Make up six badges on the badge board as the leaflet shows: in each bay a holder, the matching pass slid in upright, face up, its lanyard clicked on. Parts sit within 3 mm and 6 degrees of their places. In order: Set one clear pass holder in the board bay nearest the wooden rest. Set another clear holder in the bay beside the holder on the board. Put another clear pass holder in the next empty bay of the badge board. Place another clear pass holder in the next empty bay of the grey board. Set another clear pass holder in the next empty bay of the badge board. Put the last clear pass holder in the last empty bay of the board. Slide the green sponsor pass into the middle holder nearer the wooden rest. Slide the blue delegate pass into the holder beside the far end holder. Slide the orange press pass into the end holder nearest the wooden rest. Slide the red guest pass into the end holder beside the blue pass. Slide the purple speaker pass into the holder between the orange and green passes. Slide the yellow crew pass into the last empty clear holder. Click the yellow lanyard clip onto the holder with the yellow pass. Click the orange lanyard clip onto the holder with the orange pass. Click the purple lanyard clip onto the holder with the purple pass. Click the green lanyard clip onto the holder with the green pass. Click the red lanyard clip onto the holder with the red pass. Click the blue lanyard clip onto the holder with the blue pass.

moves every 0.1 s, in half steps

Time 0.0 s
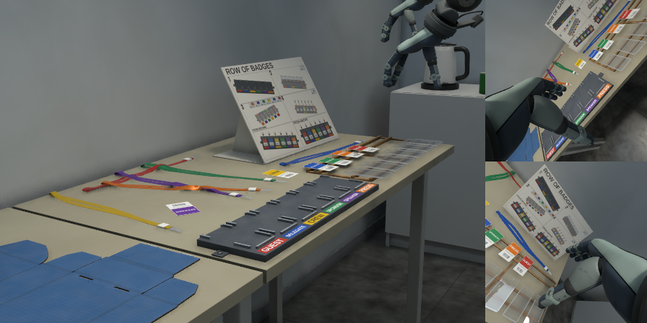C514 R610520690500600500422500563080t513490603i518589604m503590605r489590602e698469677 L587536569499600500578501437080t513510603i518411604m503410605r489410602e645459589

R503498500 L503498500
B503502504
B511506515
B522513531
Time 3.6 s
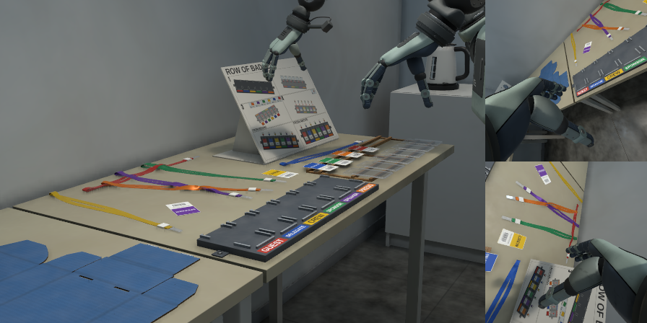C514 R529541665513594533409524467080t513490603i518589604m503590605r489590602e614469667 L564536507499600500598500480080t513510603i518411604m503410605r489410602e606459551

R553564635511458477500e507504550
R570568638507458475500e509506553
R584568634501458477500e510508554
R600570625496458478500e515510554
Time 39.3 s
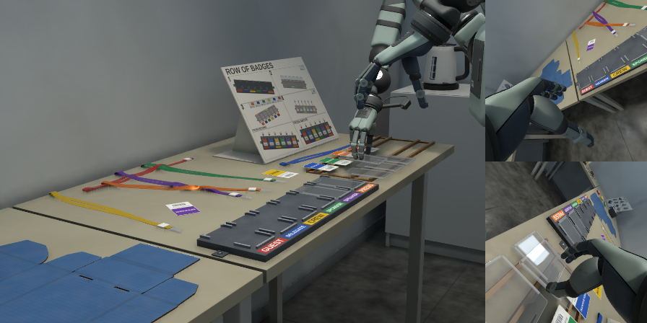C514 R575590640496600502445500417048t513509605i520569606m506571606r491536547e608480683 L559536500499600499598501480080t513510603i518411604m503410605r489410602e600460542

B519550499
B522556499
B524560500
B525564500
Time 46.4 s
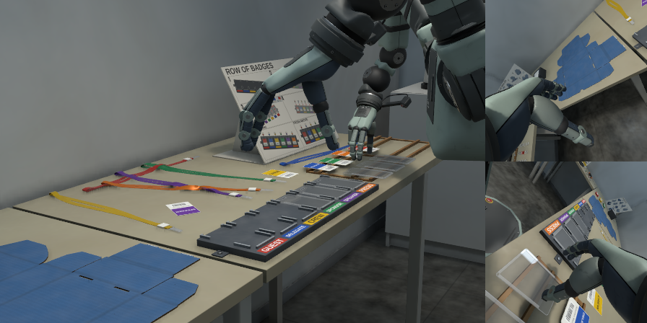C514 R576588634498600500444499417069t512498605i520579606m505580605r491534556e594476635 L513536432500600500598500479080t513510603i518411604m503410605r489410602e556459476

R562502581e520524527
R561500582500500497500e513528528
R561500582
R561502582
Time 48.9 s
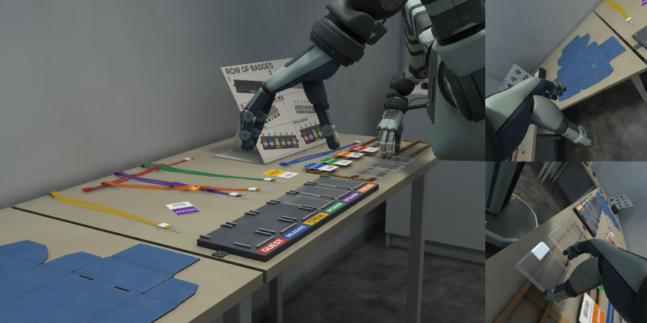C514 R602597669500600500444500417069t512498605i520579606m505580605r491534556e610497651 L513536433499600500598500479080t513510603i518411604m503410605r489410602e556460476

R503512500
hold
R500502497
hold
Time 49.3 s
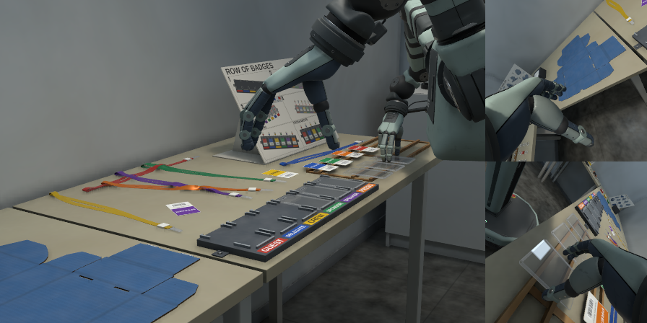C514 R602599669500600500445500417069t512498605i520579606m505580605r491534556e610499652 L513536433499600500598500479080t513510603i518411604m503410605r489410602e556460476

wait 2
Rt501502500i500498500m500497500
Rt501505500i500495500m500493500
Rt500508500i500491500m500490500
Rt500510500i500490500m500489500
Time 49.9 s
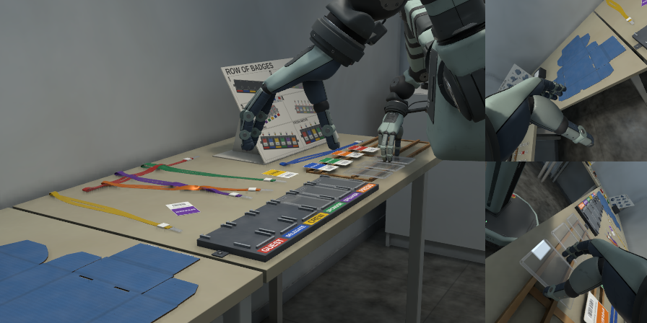C514 R602599669500600500445500417058t513503605i520574606m505574606r491534556e610499652 L513536433499600500598500479080t513510603i518411604m503410605r489410602e556460476

Rt500501500i500499500m500500499
Rt500506500m500498499r500500499
Rt500505500i500501500r500500498
Rt500507500i500497500m500496500
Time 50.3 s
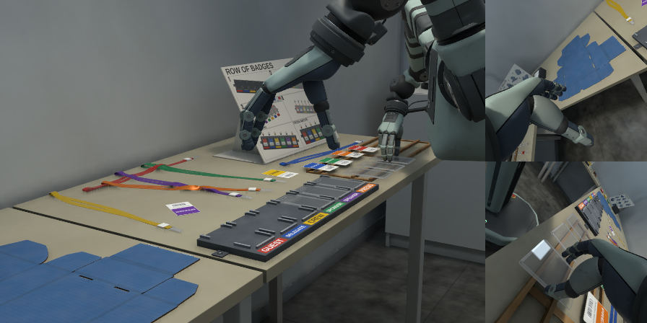C514 R602599669500600500445500417055t512505605i520573606m505572605r491534554e610499652 L514536433499600500598500479080t513510603i518411604m503410605r489410602e556460476

hold
Rt500506500m500496500
Rt500506500i500497500m500496500r500501499
Rt501507500i500496500m500495500
R502500499t501508500i500495500m500494500
Rt501509499r500500499
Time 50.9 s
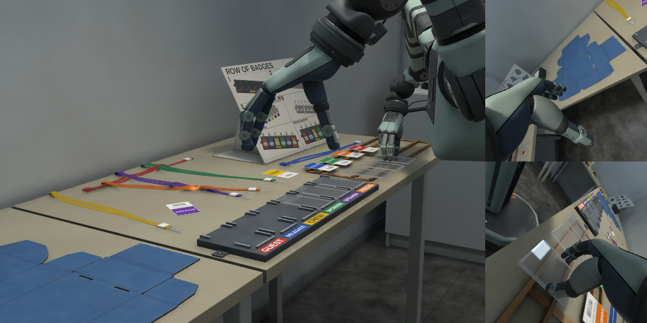C514 R602598669500600500445500417049t513508605i520569606m506570605r491535553e610499652 L513536432500600500598500479080t513510603i518411604m503410605r489410602e556460476

Rt501510499i499496499m500493499
Rt501512499i499496500
Rt501513499m499492498r500500499
Rt501514499i500495500
R502492499t501515498m500491498
R502480499t501516498i500494499r500500499
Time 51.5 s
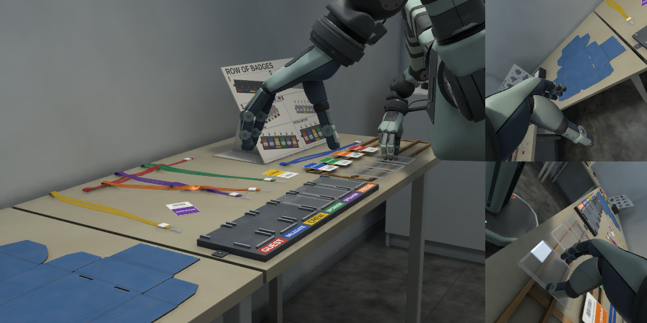C514 R602597669500600500444500417048t512508605i520568606m505570605r491534552e610498652 L513536433499600500598500479080t513510603i518411604m503410605r489410602e556460476

R494466489t501518498m500490498r500501498
R480454470t501519498i499493499m499489498
R464452447t502518498i499494499m499490498r500501498
R450462430t502516498i499495499m500491498r500501498
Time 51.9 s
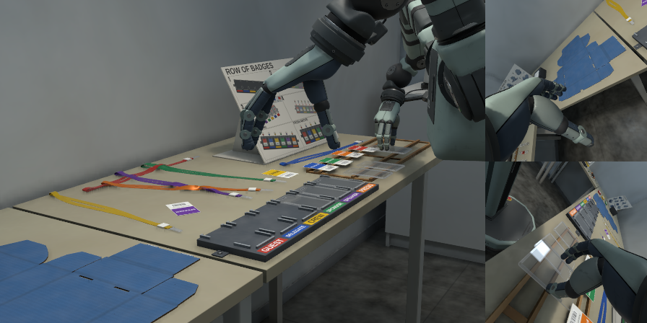C514 R597589661500600500444500417048t512508605i519568605m505570605r491535549e605490647 L514536433499600499598500479080t513510603i518411604m503410605r489410602e556460476

R443474420t502515499
R441486417t501513499i500496500m500492499r500501498
R443492416501500502500
R441496414t501512499
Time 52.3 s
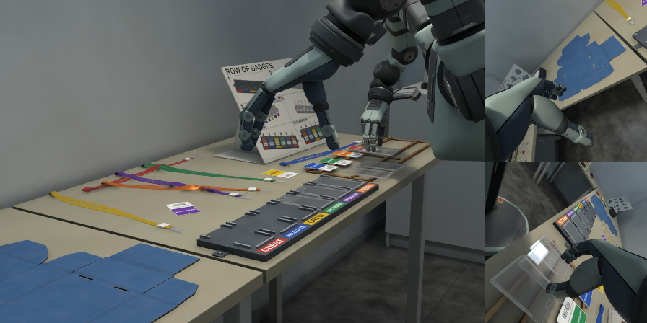C514 R584586644499600501445500417048t512508605i520568605m506570606r491537547e592481639 L513536433499600499598500479080t513510603i518411604m503410605r489410602e556460476

R441498414
R440498415m500493498
R439498414t501511499
R440498415i500497499
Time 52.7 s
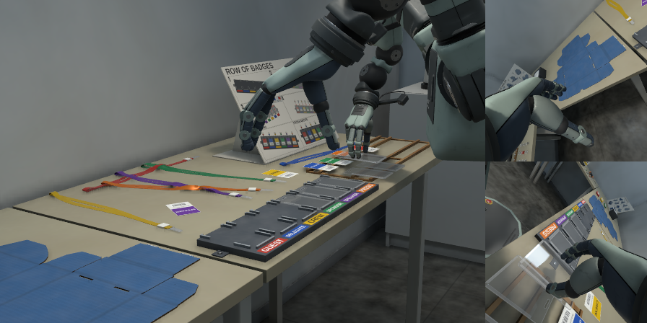C514 R571586626499600501445501417048t512508605i520568605m506570605r491537547e582476630 L513536432499600500598500479080t513510603i518411604m503410605r489410602e556460476

R438498416501500502500i500497500m499493499
R436498420
R434498422
R431498424500500503500
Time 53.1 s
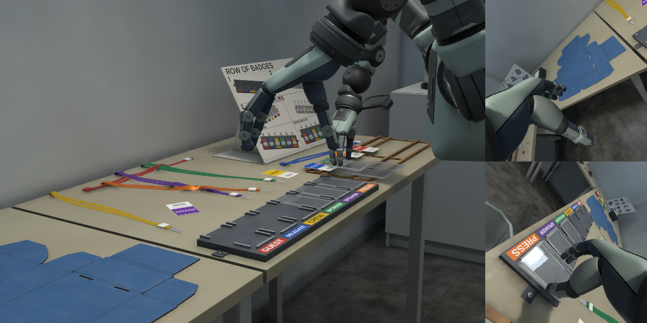C514 R556586609499600502445501417048t512508604i520568606m505570605r491537547e574474620 L513536432499600500598500479080t513510603i518411604m503410605r489410602e556460476

R432498421
R435498416
R441500414501500502500
R446500410e458502427
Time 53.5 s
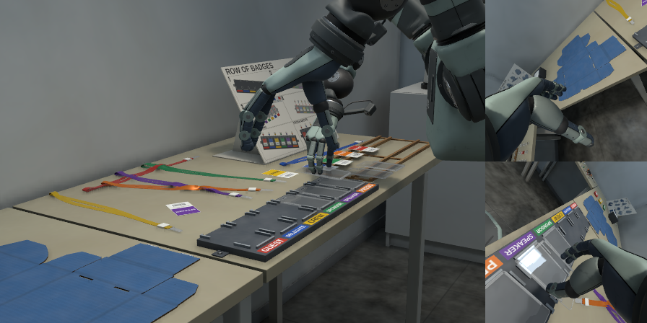C514 R543586591498600502445501417048t512508604i520568606m505570605r491537547e565473608 L513536432500600500598500479080t513510603i518411604m503410605r489410602e556460476

R449498411500500503500e464502422
R449498411500500503500
R447500415
R443502416
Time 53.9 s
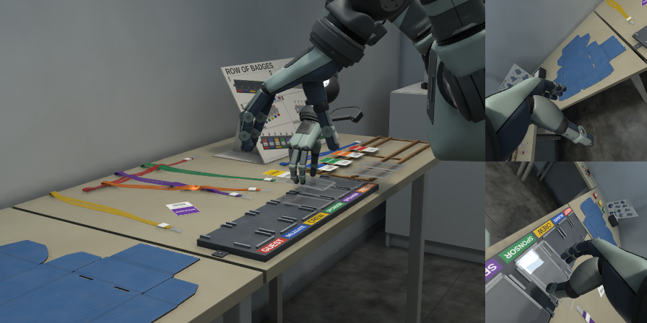C514 R531586572498600502445501417048t512508604i520568606m505570605r491537547e559474591 L513536432500600500598500479080t513510603i518411604m503410605r489410602e556460476

R442508418
R443516420500500503500e480518460
R454526435e478524494
R467532455e475530506
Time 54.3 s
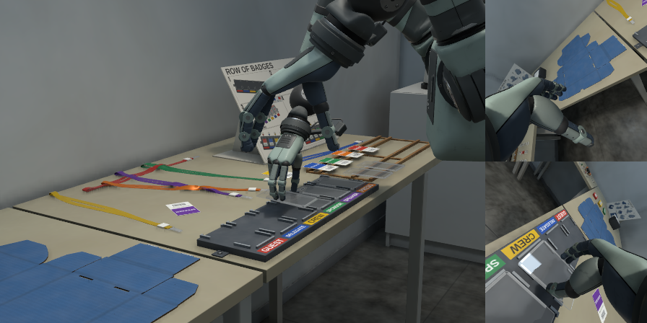C514 R520591556497600502445500417048t512508604i520568606m505570605r491537547e555478582 L513536432500600500598500479080t513510603i518411604m503410605r489410602e556459476

R482528476e478526501
Re489514498
R502502499501500502500
hold
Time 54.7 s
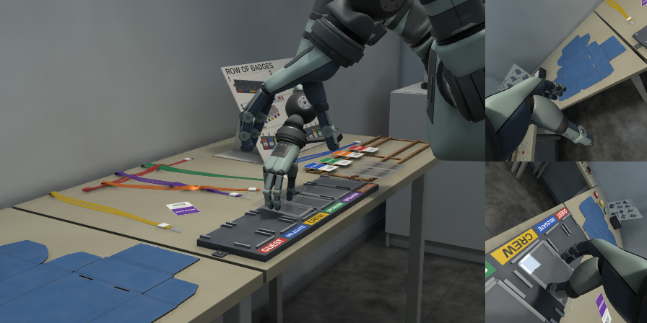C514 R518594554497600503445500417048t512508604i520568606m505570605r491537547e552481581 L513536432500600500598500479080t513510603i518411604m503410605r489410602e556459476

hold
hold
hold
R502500506
R503500508
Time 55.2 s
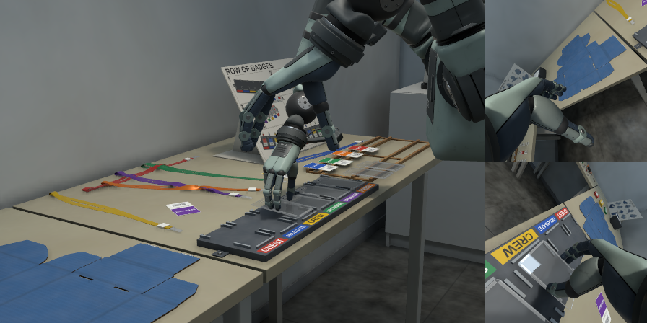C514 R518594554496600503445500417048t512508604i520568606m505570605r491537547e552481582 L513536432500600500598500479080t513510603i518411604m503410605r489410602e556459476

hold
hold
hold
R504500502491502502500
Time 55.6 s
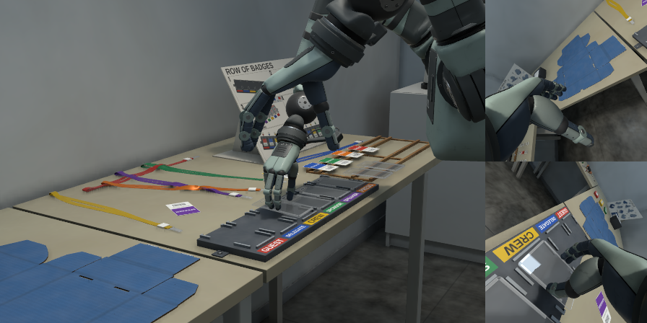C514 R518594555497600503445500417048t512508604i520568606m505570605r491537547e552481582 L513536432500600500598500479080t513510603i518411604m503410605r489410602e556459476

R504502505482502503500
R504504505487502502500
R502506503
R503504500
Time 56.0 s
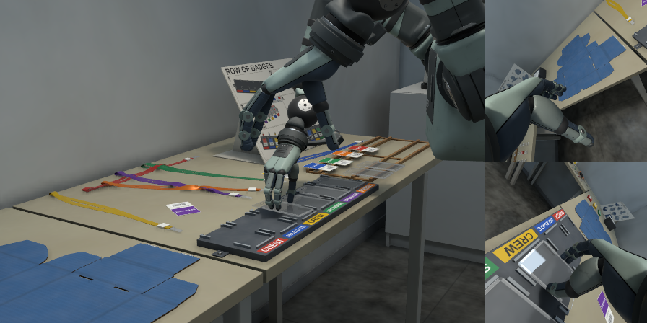C514 R519595555495600495443493418048t512508604i520568606m505570605r491537547e550484588 L513536432500600500598500479080t513510603i518411604m503410605r489410602e556459476

R506502501
R504504499505500496500
R503506498510500493500
hold
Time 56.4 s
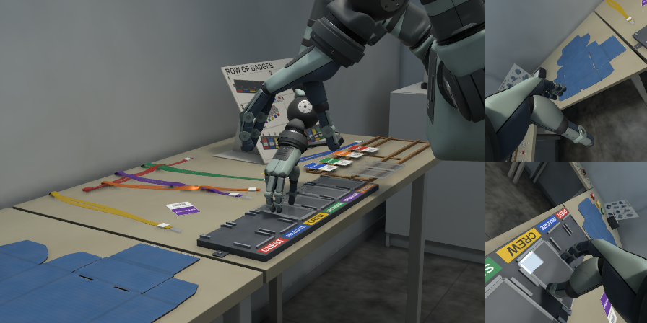C514 R519596555498600498443497418048t512508604i520568606m505570605r491537547e550484585 L513536432500600500598500479080t513510603i518411604m503410605r489410602e556459476

R503500498
hold
hold
hold
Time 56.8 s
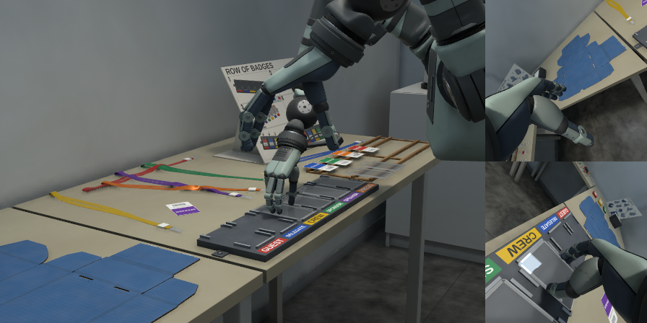C514 R519596554498600499443498418048t512508604i520568606m505570605r491537547e550484584 L513536432500600500598500479080t513510603i518411604m503410605r489410602e556459476

hold
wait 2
Rt502509500i500498500m500494499r500499500
Rt501501501i500504500m501500500r500498503
Rt501493500i500510500m500507500r500497507
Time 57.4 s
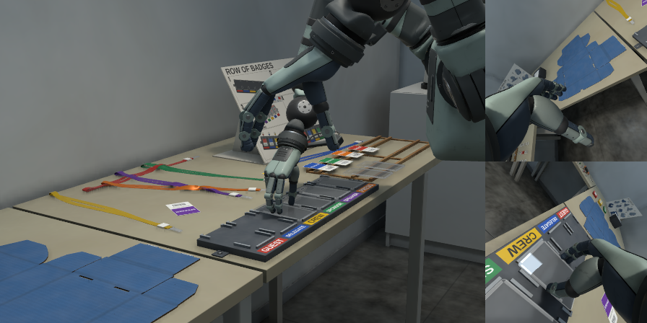C514 R519596554498600499443498418049t512508605i520569606m505571605r491535548e550484584 L513536432500600500598500479080t513510603i518411604m503410605r489410602e556459476

Rt501490500i500512500m500510500r500499506
Rr500500505
Rr500500503
hold
hold
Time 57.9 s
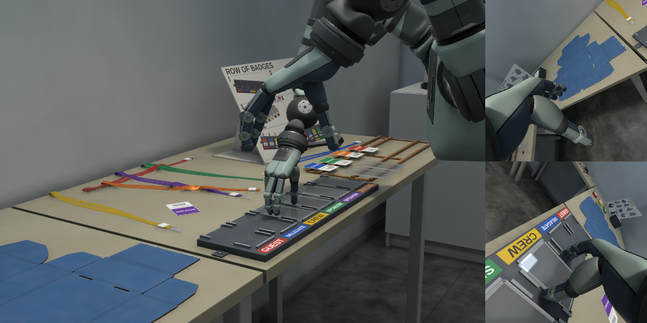C514 R519596554498600499443498418069t512498605i520580606m505580605r491534555e550484584 L513536432500600500598500479080t513510603i518411604m503410605r489410602e556459476

hold
hold
R516480518
R530462540
R548460564500500500500
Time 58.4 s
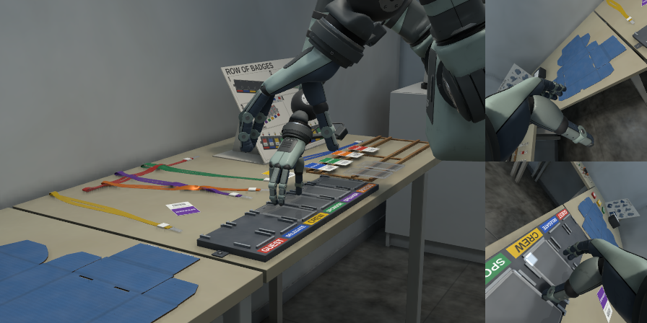C514 R523591560498600499443498418069t512498605i520580606m505580605r491534555e553480587 L513536432500600500598500479080t513510603i518411604m503410605r489410602e556459476

R561470582
R568482589
R568492592
R563496592500502497500
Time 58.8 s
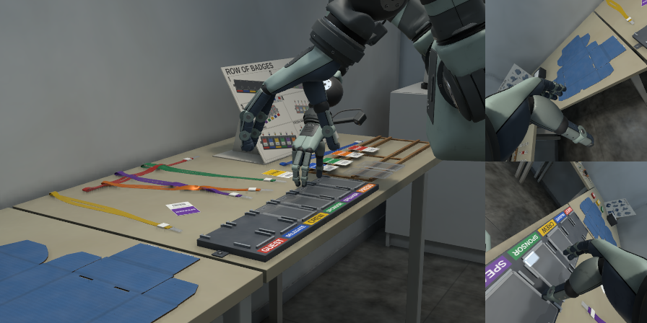C514 R537588579498600499443498418069t512498605i520580606m505580605r491534555e561475602 L513536432500600500598500479080t513510603i518411604m503410605r489410602e556459476

R560498595
R560500598
R561500599
R567500594
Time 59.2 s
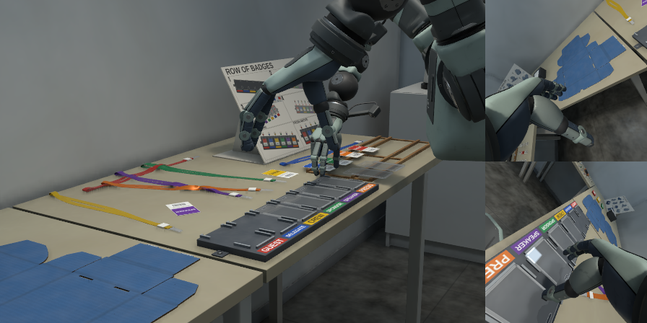C514 R549588599499600499442499418069t512498605i520580606m505580605r491534555e571475618 L513536432500600500598500479080t513510603i518411604m503410605r489410602e556459475

R574500590
R576500583
R577498580
R573498582
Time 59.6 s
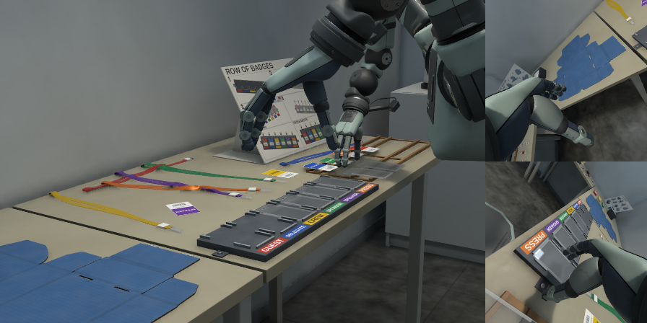C514 R565588617499600499442499418069t512498605i520580606m505580605r491534555e582475628 L513536432500600500598500479080t513510603i518411604m503410605r489410602e556459476

R570500588502502499500
R568502589
R568502592
R567504590
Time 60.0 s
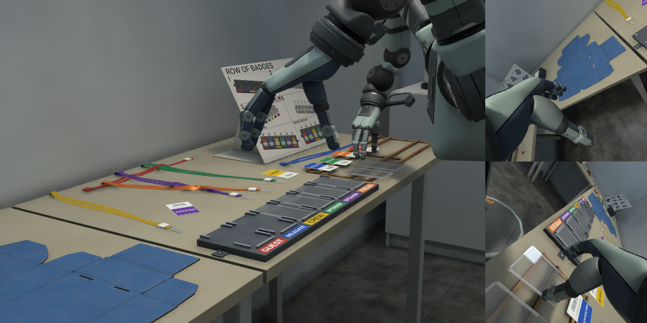C514 R579588637500600500442500419069t512498605i520580606m505580605r491534555e592478636 L513536432500600500598500479080t513510603i518411604m503410605r489410602e556459476

R566508586
R554516570
R538522549
R519516523
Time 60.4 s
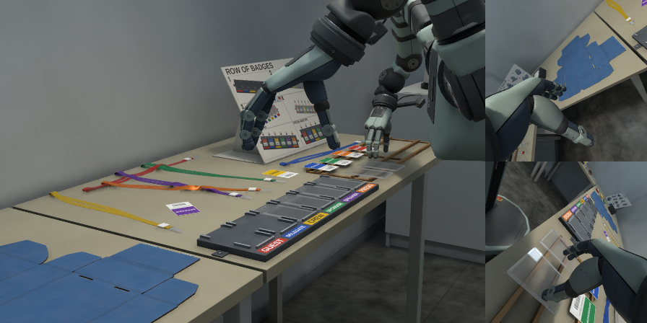C514 R589592650500600500442500419069t512498605i520580606m505580605r491534555e599484643 L514536433499600500598500479080t513510603i518411604m503410605r489410602e556459476

hold
hold
R500498497
hold
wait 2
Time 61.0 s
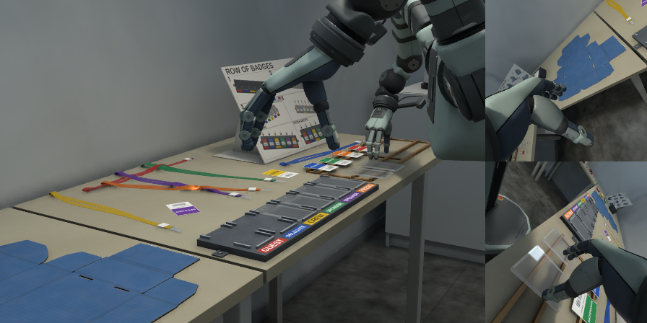C514 R590592650500600500442500419069t512498605i520580606m505580605r491534555e599485644 L513536433500600500598500479080t513510603i518411604m503410605r489410602e556460476

R500498497
hold
hold
hold
R503510498
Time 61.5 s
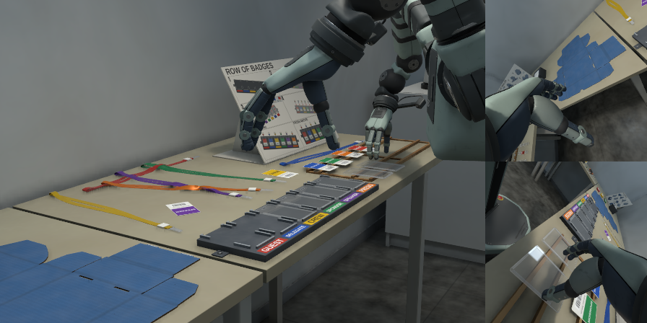C514 R589592650500600500442500419069t512498605i520580606m505580605r491534555e599485644 L513536432499600500598500479080t513510603i518411604m503410605r489410602e556460476

R506520501
R505524504
R506522505500502500500
R505516504
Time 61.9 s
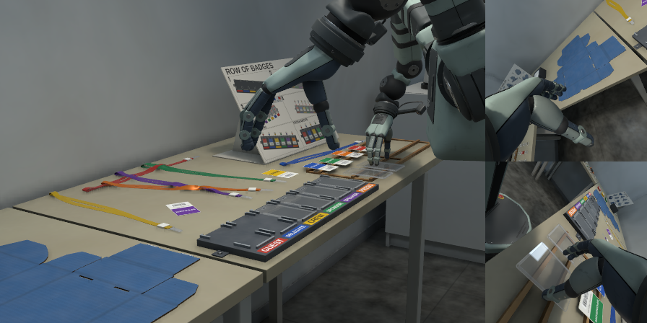C514 R590597651500600500441500419069t512498605i520580606m505580605r491534555e600489646 L513536433499600500598500479080t513510603i518411604m503410605r489410602e556460476

R503512500500500500500
hold
R500502497
hold
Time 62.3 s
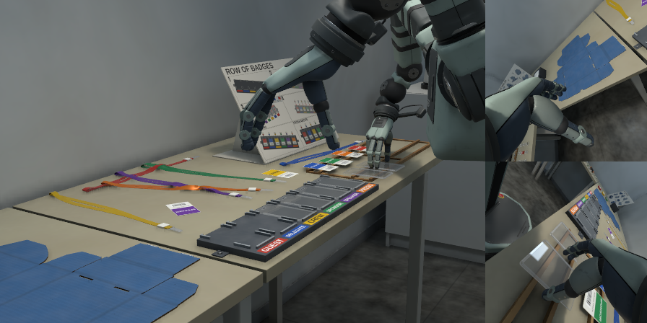C514 R590599651500600500441500419069t512498605i520580606m505580605r491534555e600490647 L513536433499600500598500479080t513510603i518411604m503410605r489410602e556459476

R502500499
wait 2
Rt500501500m500499500
Rt500504500i500496500m500495500
Rt500508500i500493500m500492500
Rt500510500i500490500m500489500
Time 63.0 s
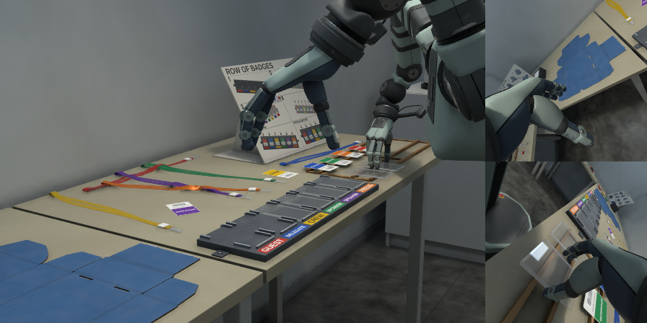C514 R590599651500600500441500419062t513502605i520576606m505576605r491534555e600490647 L513536433499600500598500479080t513510603i518411604m503410605r489410602e556460476

Rt500510500i500490500m500489500
Rt500506500i500499500m500497499
Rr500500499
Rt500508500i500498500m500496499r500500498
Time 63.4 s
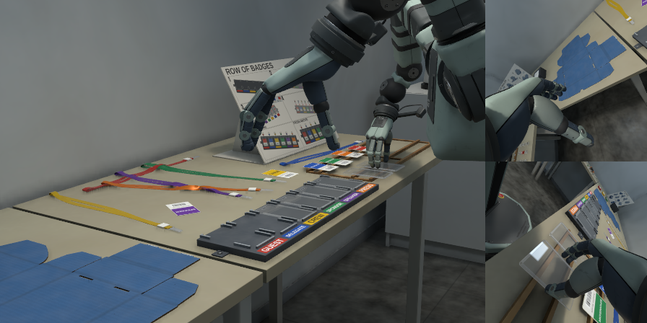C514 R590598651500600500441500419053t512506605i520573606m505572605r491534555e600490647 L513536432499600500598500479080t513510603i518411604m503410605r489410602e556459476

Rt501507500
Ri500496500
Rt501506500i500496500m500495500
R502500499t501507500i500496500r500500499
R503488500t501509500i500496500m500495500
